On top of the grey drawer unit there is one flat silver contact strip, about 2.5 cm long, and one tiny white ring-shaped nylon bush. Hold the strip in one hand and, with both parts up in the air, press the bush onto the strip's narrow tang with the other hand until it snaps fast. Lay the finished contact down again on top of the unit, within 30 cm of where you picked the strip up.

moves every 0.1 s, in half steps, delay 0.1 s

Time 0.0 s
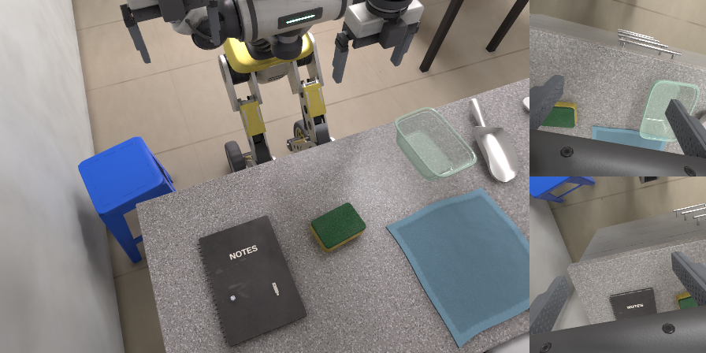C560 R462604372500600500594500534110e419583419 L545619374500600500594500534110e577578437

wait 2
R493500498500506498500
R484498496499512494500
R474496494497520488500
R465496492497530486500
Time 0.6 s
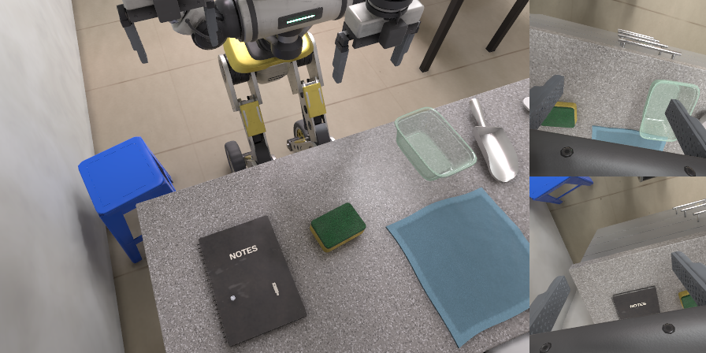C560 R460604372504600499596497528110e416585420 L545619374500600500594500534110e577578437

R456498488498536482500
R447500484497542478500
R440504484500550473500
R436510483502556468500
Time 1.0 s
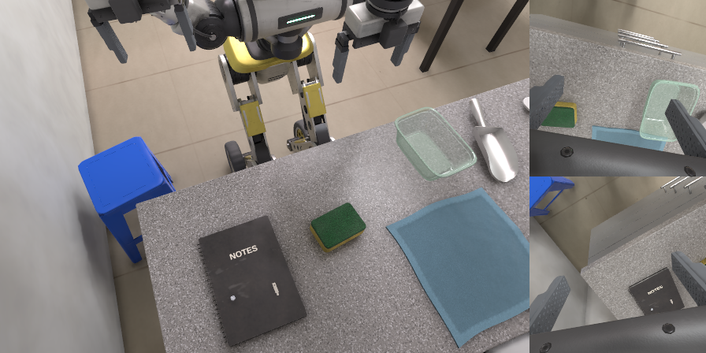C560 R450604369518598494598482499110e408592423 L545619374500600500594500534110e577578437

R431518478506558466500
R432526476511560462500
R435534471517562459500
R442544465522562457500
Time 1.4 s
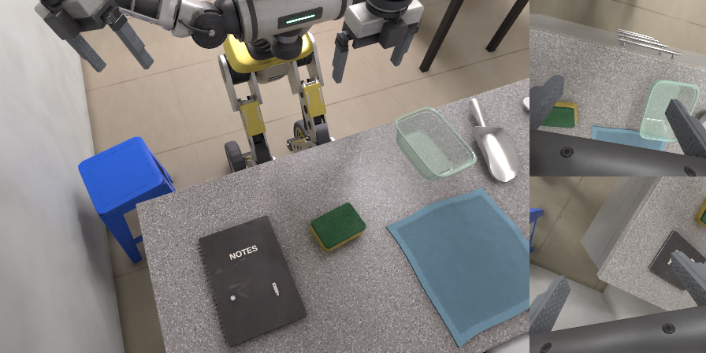C560 R435608364541590487579458455110e397607424 L545619374500600500594500534110e577578437

R453554460528558456500
R468560454534556454500
R486564446540552455500e486586462
R507566438547546455500e497586447
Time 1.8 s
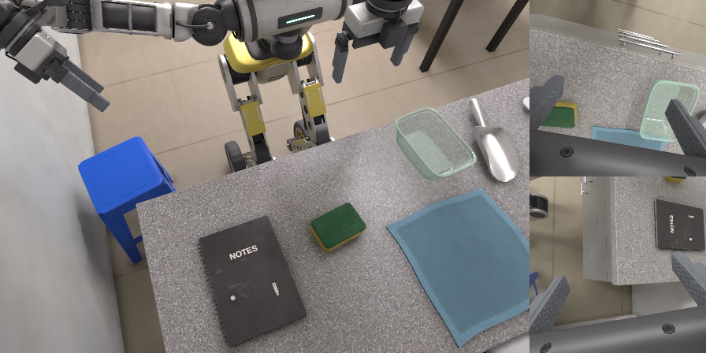C560 R426620354564575483533454418110e392626418 L545619374500600500594500534110e577578437

R526566432552542460500e510578440
R541562426552542470500e521568435
R556560420555542480500e530556429 Le502498500
R574550418552540487500e540542422
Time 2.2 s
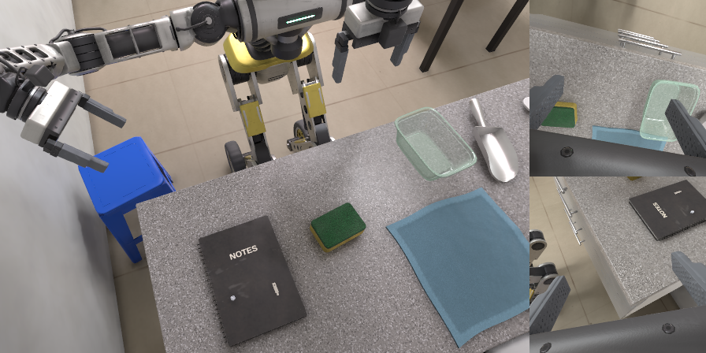C560 R434636337578561487490492401110e396642404 L545619374500600500594500534110e577578437

R593538417552538493500e551526415
R605524424549536498500e558512420
R611508433544534501500e562498427
R615498440539532507500e566480432
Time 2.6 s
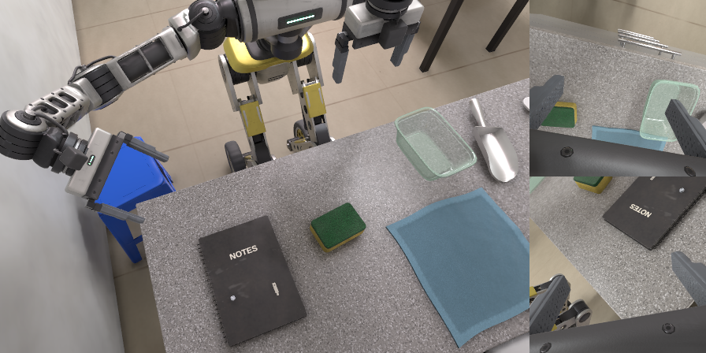C560 R457642320576564490464529411110e409645386 L545619374500600500594500534110e577578437

R615486449532532511500e567470438
R611476458524534513500e568466450
R588496457516538521500e558466461
R556526451506540532500e549476471
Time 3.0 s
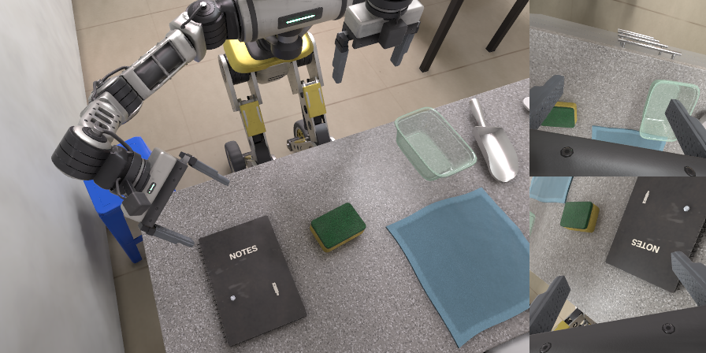C560 R479639311567573487443539428110e424638374 L545619374500600500594500534110e577578437

R533538449498540533500
R527532450491536529500
R524520455488532526500
R519510462487528522500
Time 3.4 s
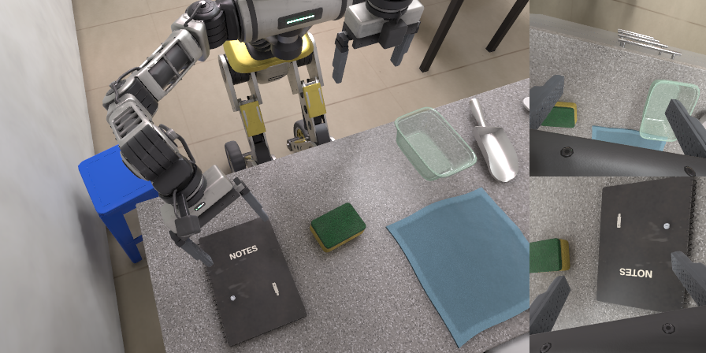C560 R488646298539586467416518450110e433635370 L545619374500600500594500534110e577578437

R517504469486524518500
R514500474485520514500
R511498479486514512500
R510498483490510509500
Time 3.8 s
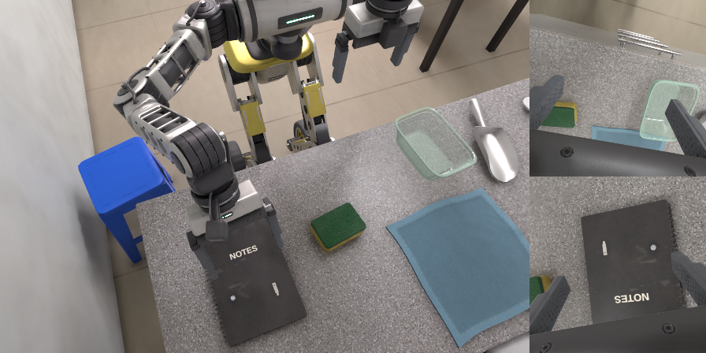C560 R491647292522585453407503462110e438633368 L545619374500600500594500534110e577578437

R508498490493508504500
R503498495496504501500
hold
hold
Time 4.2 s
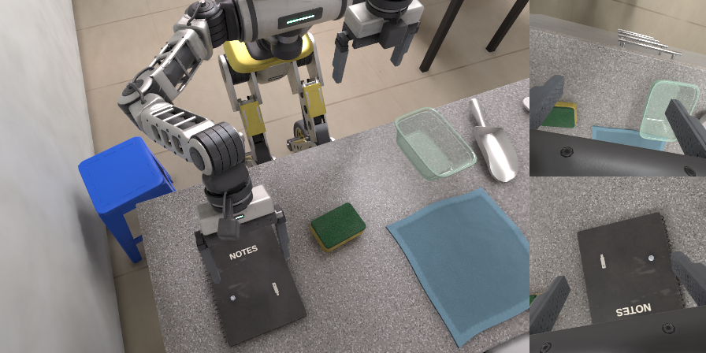C560 R492646291519584449406500466110e439633368 L545619374500600500594500534110e577578437

R500502498500500500460
R491516490500500502460
R480534478502498501460
R469548468504496501460
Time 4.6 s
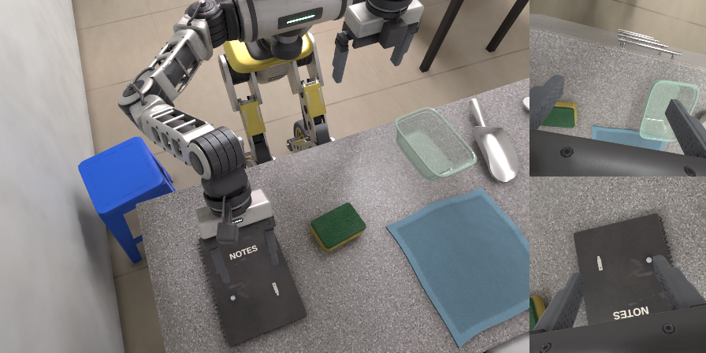C560 R489651287519585450406500465051e439634368 L545619374500600500594500534110e577578437

R466554463505496503467
R472546470505498503500
R481534480
R489516488
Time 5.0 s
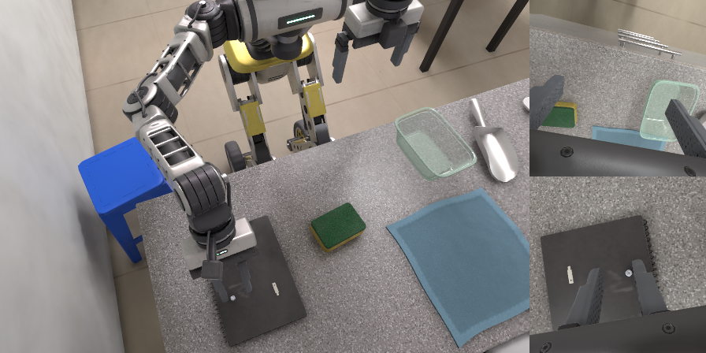C560 R484661281518586453407500464032e440637367 L545619374500600500594500534110e577578437

R495504497500500500500
hold
hold
R500514498500502500482
R499526496
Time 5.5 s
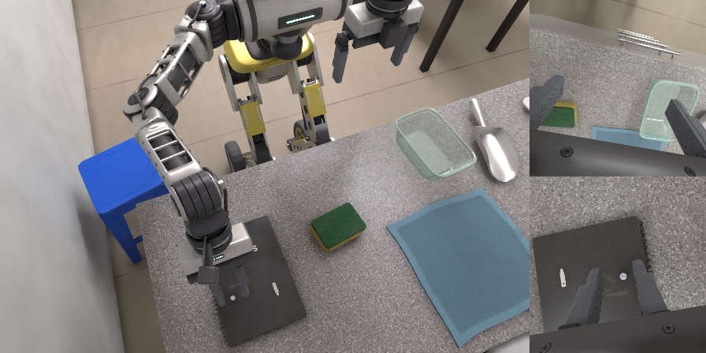C560 R483661281518586453407500464032e440638367 L545619374500600500594500534110e577578437

R499528496500502500500
R499522496500502500500
R500518498
R502514500
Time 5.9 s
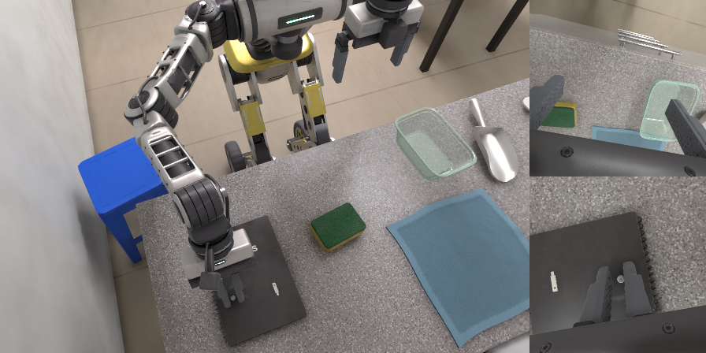C560 R483667280517587453406500465014e440640367 L545619374500600500594500534110e577578437

R502508500
R500502500
hold
R500502500500500500492
hold
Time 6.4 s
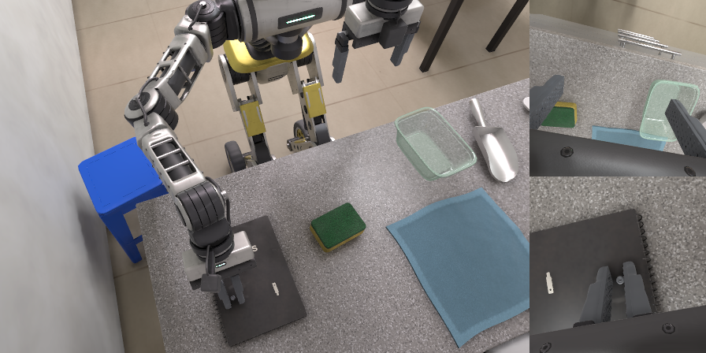C560 R483668280517586453406500465014e439640367 L545619374500600500594500534110e577578437

hold
hold
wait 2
R503480505
R508456515
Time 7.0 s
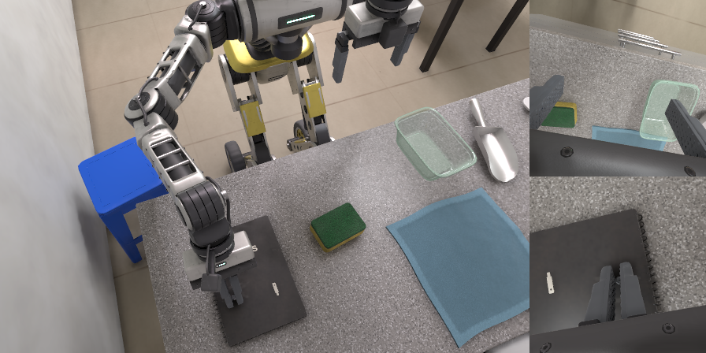C560 R483668281517586453406500465008e440640367 L545619374500600500594500534110e577578437

R519434528500500500500
R527430543500498500500
R540450560500488500500
R550474576500480500500
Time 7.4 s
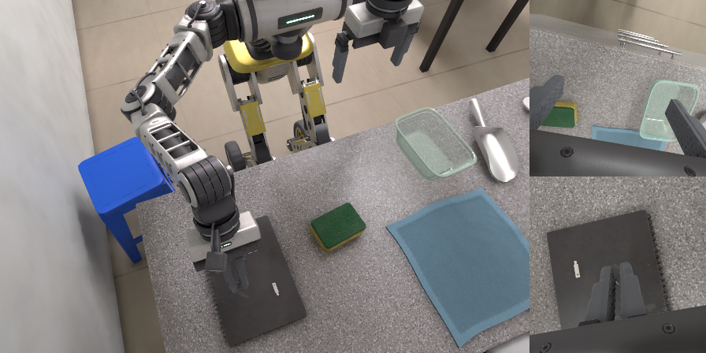C560 R490653290519586453408500461008e438635368 L545619374500600500594500534110e577578437

R556492583502478500500
R556500585502478500500
R556504585502478500500
R556504585500478500500
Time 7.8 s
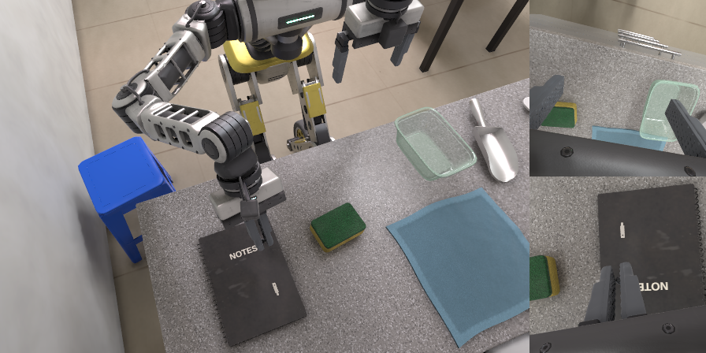C560 R500652307526586456414500449008e434637369 L545619374500600500594500534110e577578437

R556504585500478500500
R556502585502478500500
R556502585502478500500
R554502585502478500500
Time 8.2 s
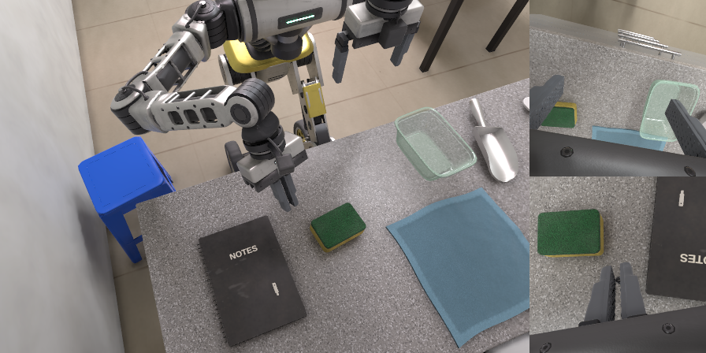C560 R513652326533586461424499435008e434638369 L545619374500600500594500534110e577578437

R551508580502478500500
R546518571500480500500
R537528557500488500500e511506495
R529536542e509506496 Le498498500
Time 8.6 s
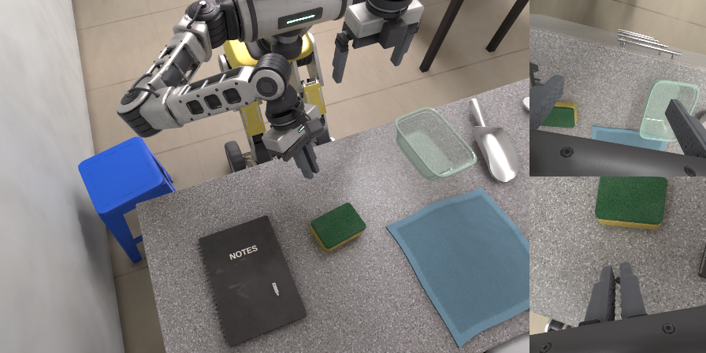C560 R524656344538586467435499424008e438639368 L545619374500600500594500534110e577578437

R520542530502498500500
R514548523
R513546519500500500500
R510544516
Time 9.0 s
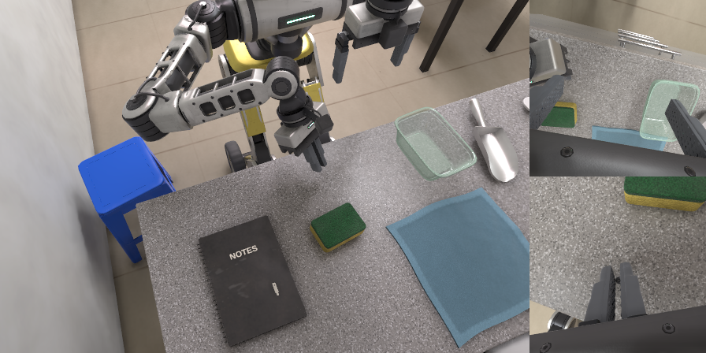C560 R528666350538586467435500424008e439643367 L545619374500600500594500534110e577578437

R506532509
R501522504
R498512500
R500504498500500500516
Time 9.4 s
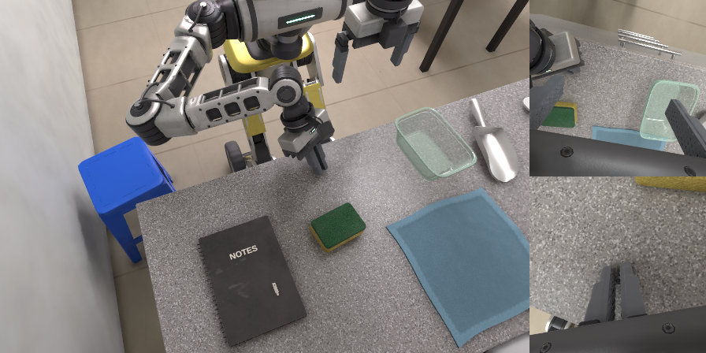C560 R529671351538586467435500424008e438645368 L545619374500600500594500534110e577578437

hold
hold
hold
hold
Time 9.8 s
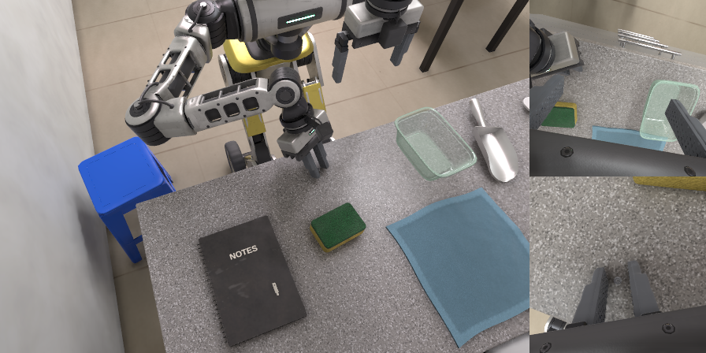C560 R528671351538586467435500424023e438645368 L545619374500600500594500534110e577578437

hold
R501480498
R500456490500500500477
R491434473
R487428456500504500500
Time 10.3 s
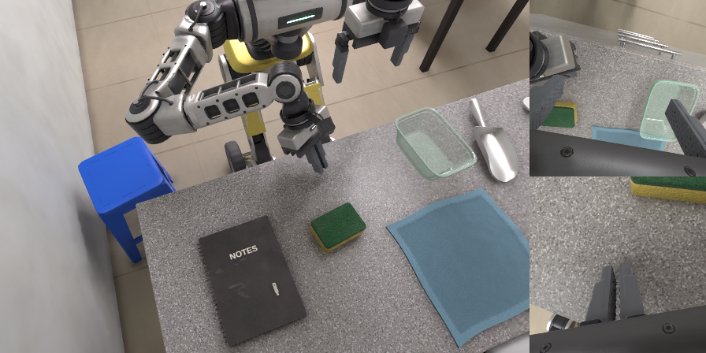C560 R527660347538586467435499424000e439641367 L545619374500600500594500534110e577578437

R481446433498514499500
R474470412495524495500
R467486401493530496500
R469492401493528496500
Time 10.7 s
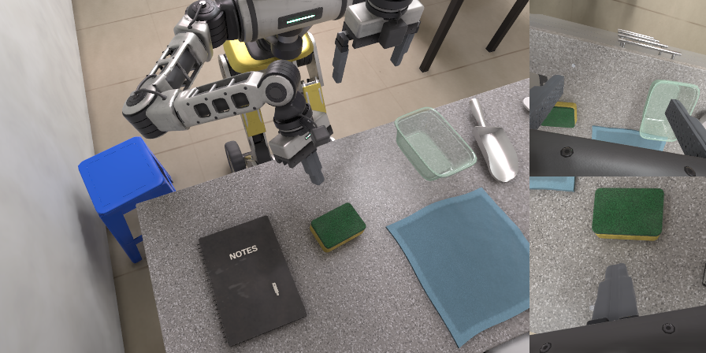C560 R521654327533584458422499437000e439638367 L545619374500600500594500534110e577578437

R471494402493528496500
R469496401493528496500
R469496401493528496500
R470498402493526496500
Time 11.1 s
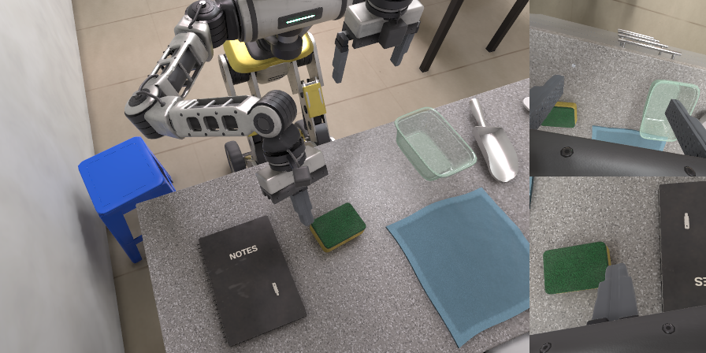C560 R515653305526581448411500455000e442637366 L545619374500600500594500534110e577578437

R474506414493524496500
R478518427493520498500
R484530442496510499500
R487536456
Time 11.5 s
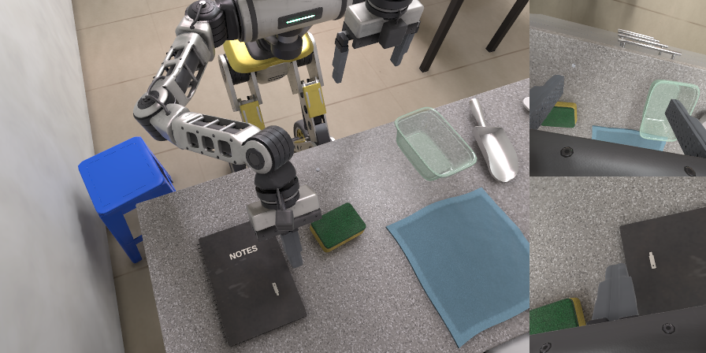C560 R510658290521579442406500465000e446638365 L545619374500600500594500534110e577578437

R490538467
R494534477
R497520488
R499506496
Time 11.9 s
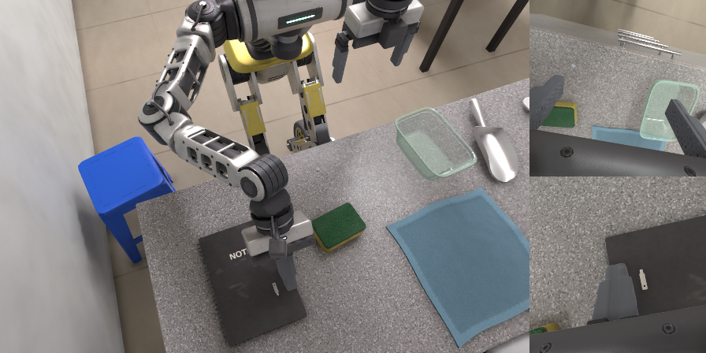C560 R509663286521579442406500465000e447641365 L545619374500600500594500534110e577578437

hold
hold
R490504492 L494510493500496500460
R478510485 L488522486500490500460
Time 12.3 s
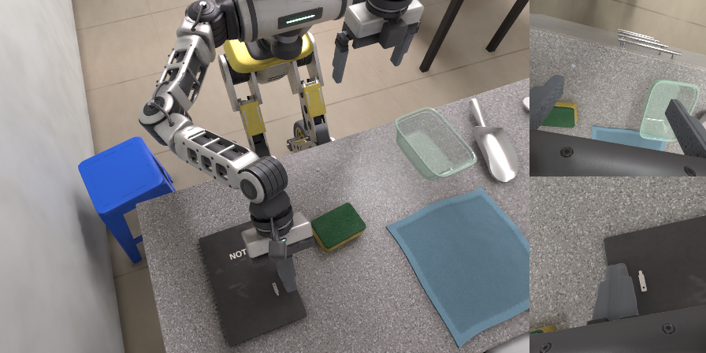C560 R508664285521579442406500465000e447641365 L544620374500600500594500535105e576578437

R475518483 L484536479500486500460
R482520486 L481542474500482500460e497520470
R490522492 L478548470500480500465
R498524499 L475552467500478500500
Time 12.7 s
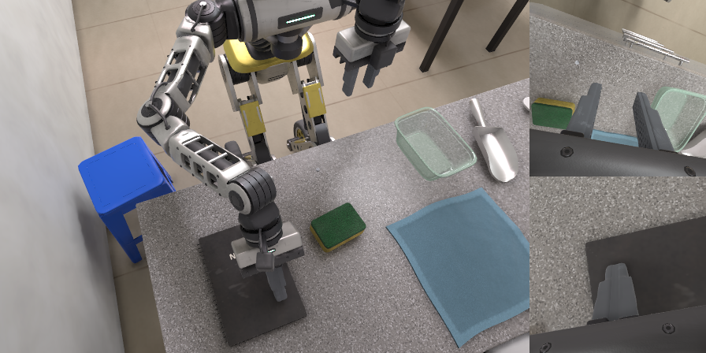C560 R504667282522578442406500465000e445643366 L540629368500600500588500547030e575582431

R498520500 L475554465500478500500
R497520505 L474556463500478500500
R491520521 L475556465500478500500e485532465
R485522539 L475554465498478500500e491538463
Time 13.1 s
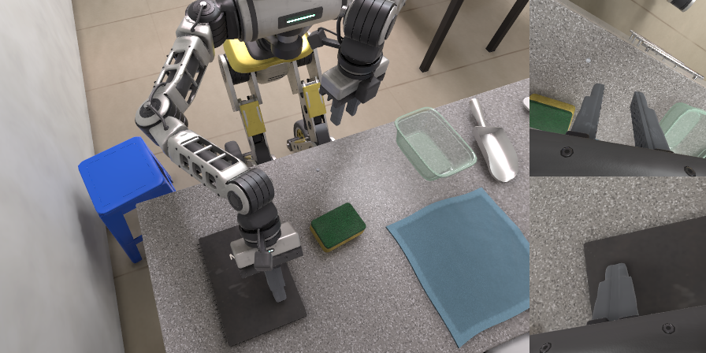C560 R504667284522577440406500465000e442644366 L534641361500600501579499562030e570588423

R479522555 L475554467498476500500e492544461
R477522564 L476554469500478500500e493546463
R473522566 L481550474500482500500
R474522568 L487546481500484500500
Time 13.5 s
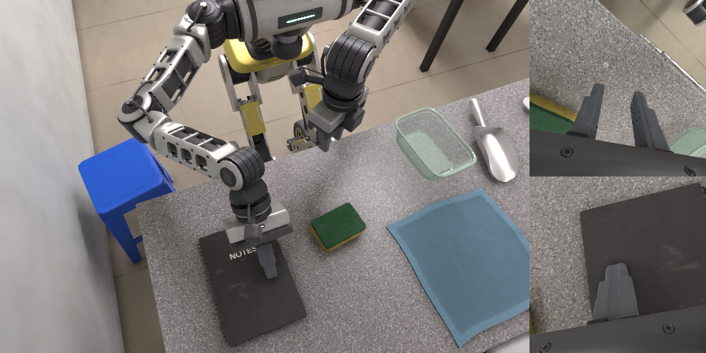C560 R498667298522577440406500465000e431645371 L529654354500600500566500575030e568598415

R476522568 L492542485e501524485
R475522566 L494542491e508526484
R481522554 L496540493
R485522541 L497538497
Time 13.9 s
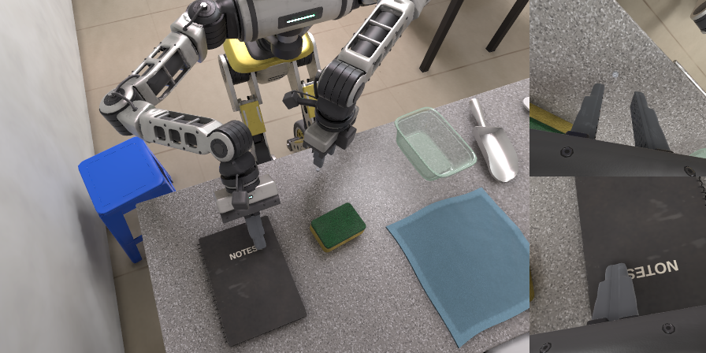C560 R494667309522577440406500465000e421646376 L528662352500600500565500576030e568603412

R492522525 L500532498
R495520512 L501524498
R497504505e503488497 L500514498
R499490504507500502522
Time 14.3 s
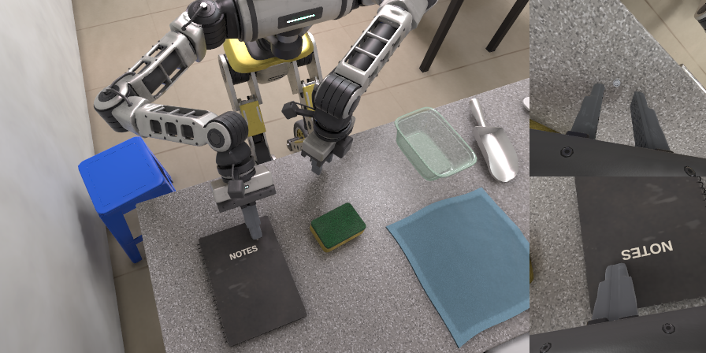C560 R493667312522578441406500465000e420645377 L528668352500600500565500576030e569605411

R500486506 L500500500
R498490509500500500500
hold
hold
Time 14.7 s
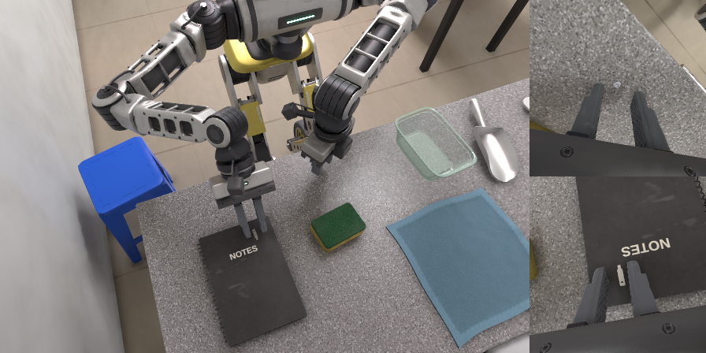C560 R493665313521579442406500465022e420644377 L528668352500600500565500576030e569605411

hold
R500500500500500500478
hold
hold
hold
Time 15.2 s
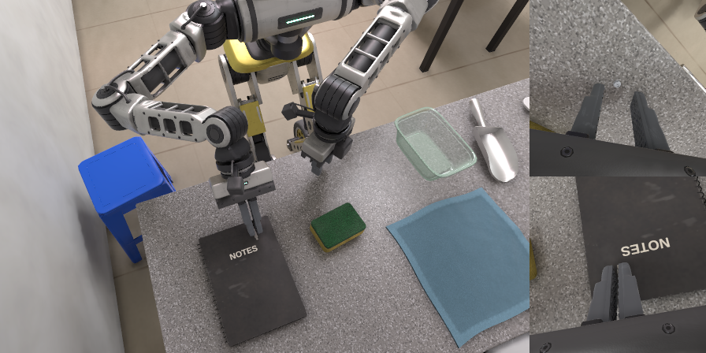C560 R493665313521579442406500465000e420644377 L528667352500600500565500576030e569605411

R502502491
R509506477500498500500
R510516475500496500500
R505526486
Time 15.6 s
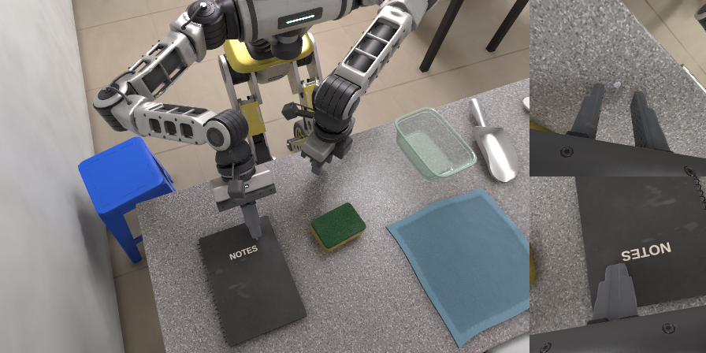C560 R494667309522579443407500464000e422644376 L528668352500600500565500576030e569605411

R500522498
R500522500
R496522509
R491522523504502501500
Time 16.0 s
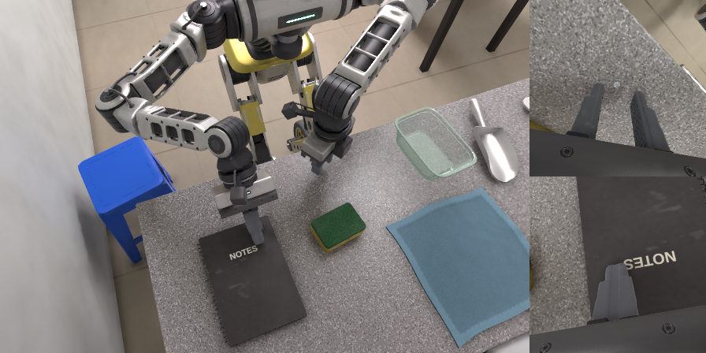C560 R494667309523577441407500463000e421645376 L528667352500600500565500576030e569605411

R488522534505504503500
R486522536
R488522528507502502500
hold
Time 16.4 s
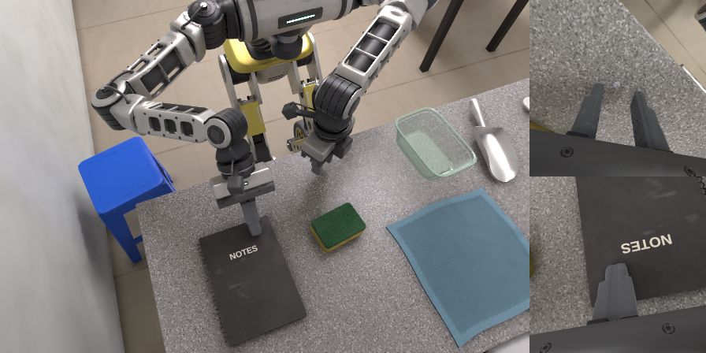C560 R492667315522577440406500465000e417645379 L528667352500600500565500576030e569605411

R496512507
R497496505
R496486507504500501520
R493486514
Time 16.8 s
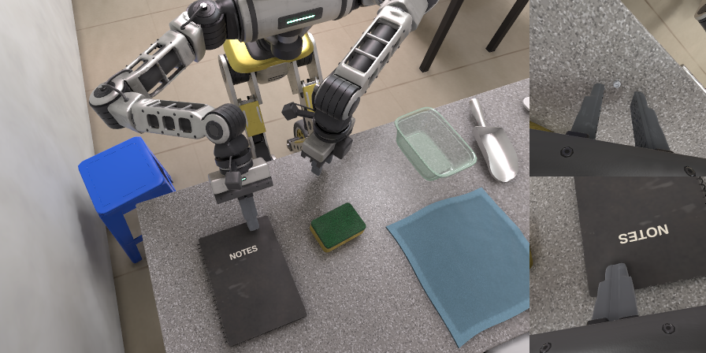C560 R491666317521579442406500465003e417644379 L528668352500600500565500576030e569605411

R491496521
R493502520
R496502516
R498500507
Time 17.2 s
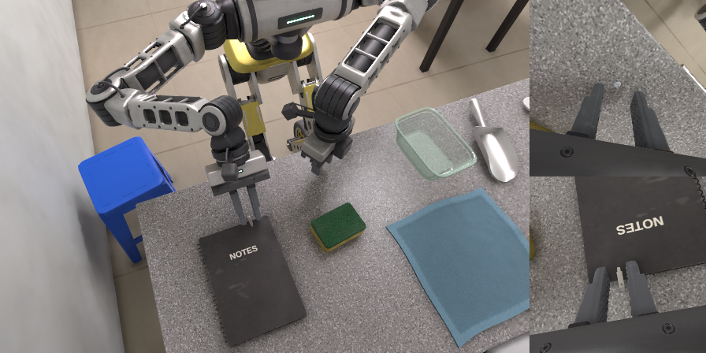C560 R490666320521579442406500465020e415644381 L528667352500600500565500576030e569605411

hold
hold
R502508500 L496512499500500500486
R502514500 L494524500
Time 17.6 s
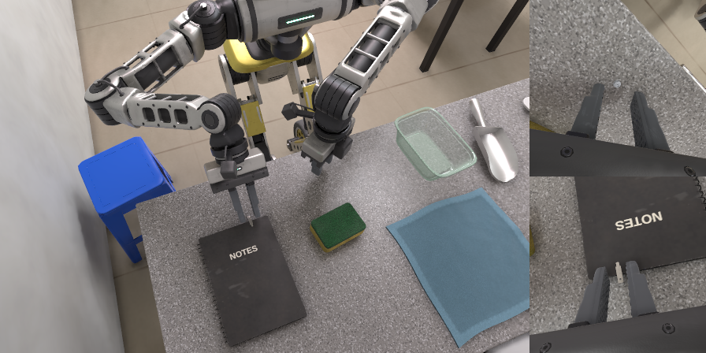C560 R490666321521579442406500466020e415644381 L528668352500600500565500576028e569605411

R501516498 L496526499
R501510498 L498518500
L500510500
R500502500 L502504500
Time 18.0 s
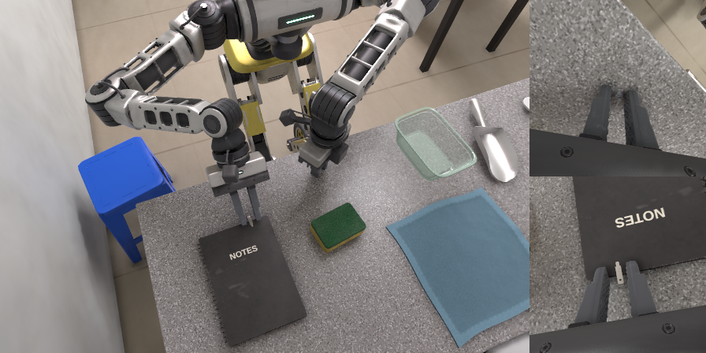C560 R490668321521579442406500465020e415645381 L527672352500600500565500576016e569607410

R500502500500500500480 L502502500500498500484
hold
L500502500500500500500
hold
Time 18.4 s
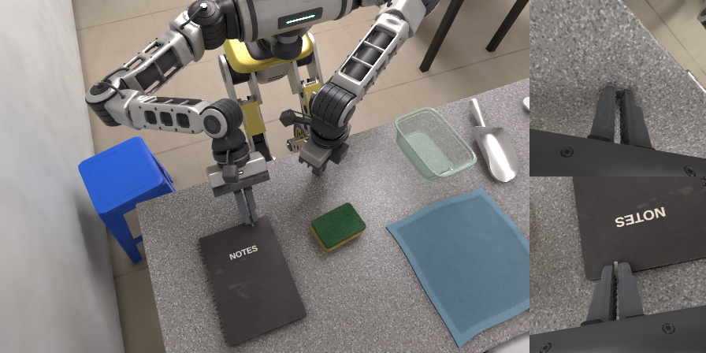C560 R490668321521579442406500466005e415645381 L527672352500600500564500577007e569607410

hold
hold
R499478504498498500500 L500486500499500502500
R498456509496492499500 L500468498500498506500
R502458510492486500500 L499460496498496509500
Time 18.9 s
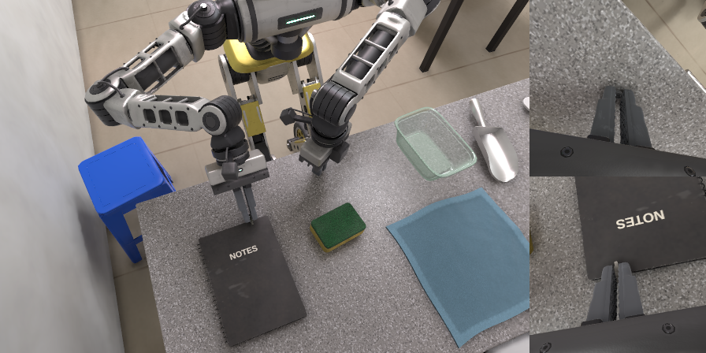C560 R490664322523578441407500463005e414644381 L527669352498600500564502577007e570606410

R507472504489480499500 L496466493497496511500
R509482502485476498500 L494474491496494517500
R509486502483472496500 L494480491493492522500
R509490502483468498500 L496482491494490524500
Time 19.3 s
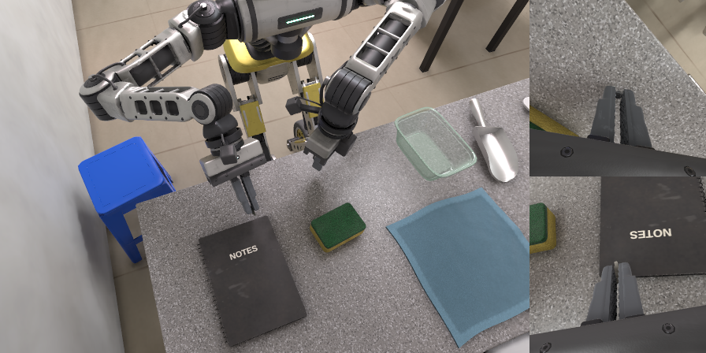C560 R492659322535571439415496447005e410644385 L526663350486599496559512580007e575604412

R511490501483468498500 L494480491494490526500
R511490501483470496500 L493482489494490526500e538496511
R509488502483470496500 L493482487492490527500
R509488504483468496500 L493480487492490527500
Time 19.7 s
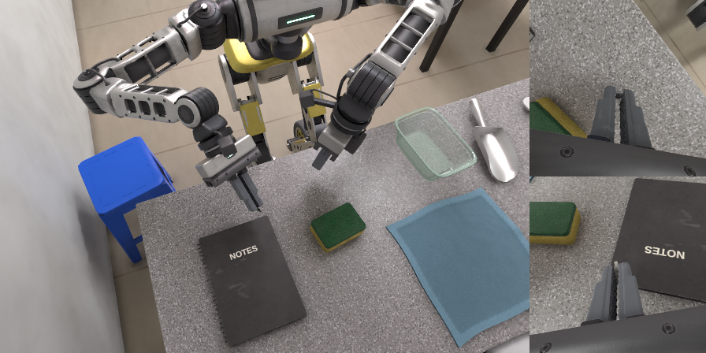C560 R494656323553560441432488427005e405644390 L524658347464593488548529583007e583603414

R511490503483468498500 L495480489494490526500
R511490503483468498500 L495480489494490526500
R509490504483468498500 L493480487492490527500
R509488504483470496500 L495480487492488527500
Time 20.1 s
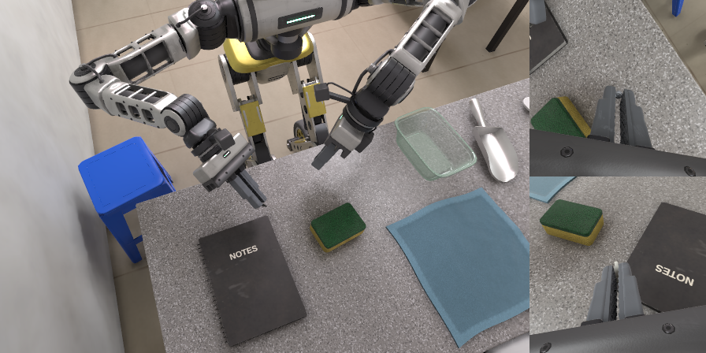C560 R496654324566553447449480416005e403644393 L523654345450584481535540584007e591605415

R512490505483470496500 L497480486494490526500
R510490506481468499500 L497478486494490526500
R510490506481468499500 L495478487494490526500
R510490506483470498500 L495478489492490527500
